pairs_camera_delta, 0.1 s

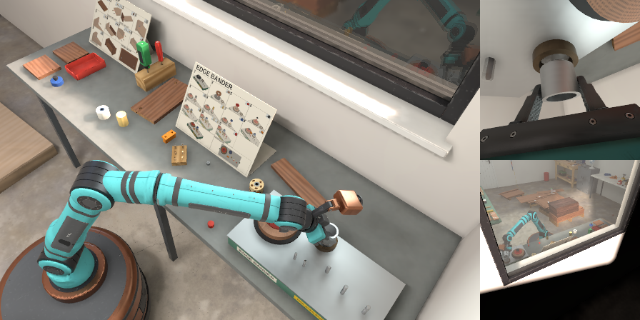R 282 232 1179, 63 38 68, -21 -76 62, 56. Base. Camera 1175, 2 -63 -77

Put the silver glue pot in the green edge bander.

position x=-1 y=+5 z=+5 rotation rx=+0.0 ry=+0.0 rz=+0.0 grip=-10 | base forward=+0 left=+0 turn_left=+0.0
